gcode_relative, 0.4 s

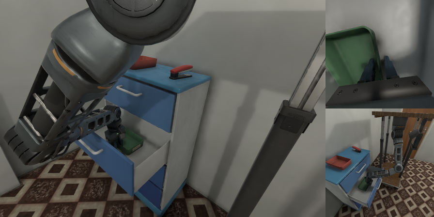R 706 -223 519, 0 -10 -99, 1 99 -10, 29. Camera 150 164 1102, 51 -73 -45, -79 -61 9

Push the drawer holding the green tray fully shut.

G91 G1 X-1.1 Y4.2 Z49.0
